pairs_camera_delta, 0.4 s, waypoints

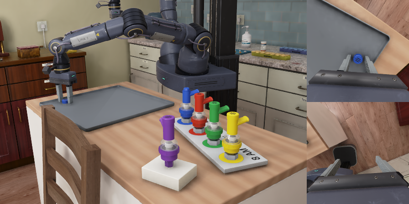R -211 -398 1891, 3 95 30, -25 -29 93, 110. L -368 -10 1407, 3 95 30, -87 -12 48, 43. Base. Camera 421, -3 -95 -30

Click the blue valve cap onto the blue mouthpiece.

R: position x=+0 y=+0 z=+0 | L: position x=+0 y=+0 z=-1 rotation rx=+0.0 ry=+0.0 rz=+0.1 grip=-21 | base forward=+0 left=+0 turn_left=+0.0
